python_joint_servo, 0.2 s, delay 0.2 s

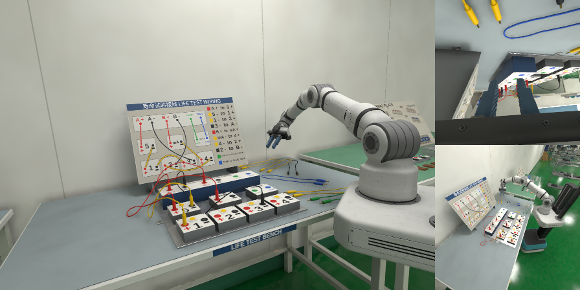R joints 47 65 48 41 101 48, 591 -360 145, 14 79 -60, -98 17 1, 26. Torso joints 512. Base. Camera 33 874 421, 58 -79 -19, -81 -58 -7
arm.servo_j([0.820, 1.140, 0.846, 0.708, 1.771, 0.845])
arm.gripper.move(0.026)
torso.move(0.512)
base.move(0.000, 0.000, 0.000)

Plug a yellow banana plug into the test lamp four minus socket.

arm.servo_j([0.824, 1.278, 0.794, 0.744, 1.713, 0.811])
